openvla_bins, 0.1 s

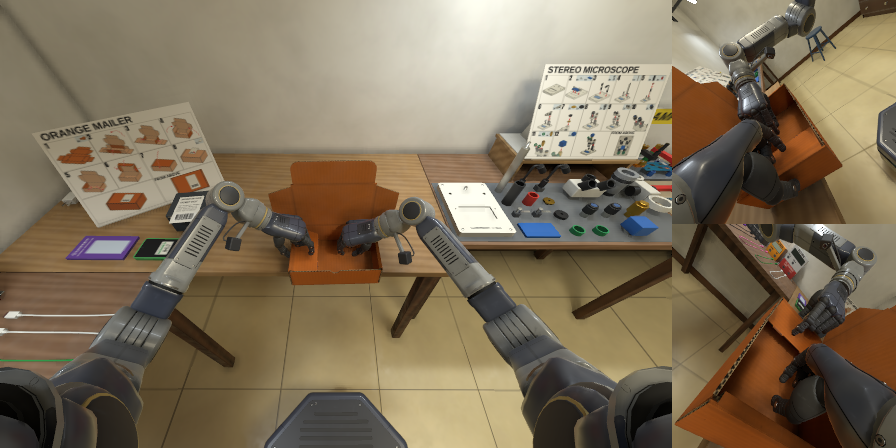R 37 84 705, -20 53 82, -98 -12 -16, 10, tips 15 29 124, 16 65 125, 6 43 75, -10 40 66, -22 39 60. L -102 79 661, 14 66 74, -99 11 9, 28, tips 15 -18 125, 15 -79 125, 6 -44 75, -10 -40 66, -22 -39 60. Base. Head 0 48. Camera 1362, 0 -67 -74

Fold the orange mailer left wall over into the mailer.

128 128 128 128 128 128 66 128 128 128 128 128 128 128 128 128 128 128 128 128 128 128 127 130 130 127 117 138 54 128 127 128 128 128 128 128 128 127 128 128 128 128 128 128 128 128 128 128 128
